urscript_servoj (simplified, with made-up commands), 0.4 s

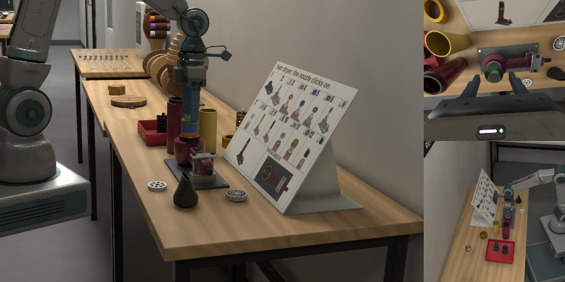R joints 0 10 -22 116 4 55 -3, 442 -141 149, -1 0 -100, -36 -93 1, 65. Torso joints 423. Base. Camera -388 -1275 471, 60 75 -27, 79 -62 3
servoj([0.0017, 0.1762, -0.3873, 2.0170, 0.0719, 0.9679, -0.0528])
rq_move(104)
set_torso([0.423])
set_base([0.000, 0.000, 0.0000])

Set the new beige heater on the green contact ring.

servoj([-0.0475, 0.1917, -0.3492, 1.8805, 0.0666, 1.0288, 0.0032])
rq_move(111)
set_base([0.000, 0.000, 0.0002])
